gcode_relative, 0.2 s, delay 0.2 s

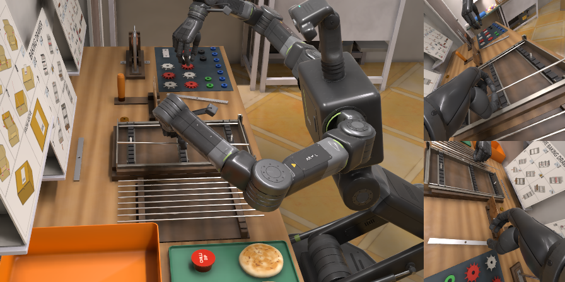R 474 -332 971, 0 0 -100, 63 77 0, 22, tips 15 28 124, 24 65 125, 6 65 125, -10 40 66, -21 40 59. L 521 85 902, -15 -9 -98, -1 100 -9, 0, tips 18 -37 106, 20 -52 108, 7 -45 62, -10 -43 56, -22 -42 51. Base. Camera 639 1454 1803, -12 -83 -54, -99 11 5

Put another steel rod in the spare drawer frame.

T1 G91 G1 X0.4 Y-0.1 Z-0.2 A0.0 B0.0 C0.0 S22.3
T2 G91 G1 X1.1 Y-46.8 Z-0.5 A1.7 B0.0 C-0.2 S0.0
